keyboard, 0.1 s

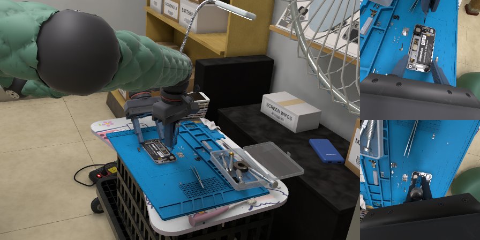R 9 546 1009, 0 100 0, -65 0 -76, 10. L -50 594 1111, 30 74 -60, -89 0 -45, 57. Base. Camera 618, 3 43 90, 100 -6 0

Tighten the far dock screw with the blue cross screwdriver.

R> r1 q12 x9
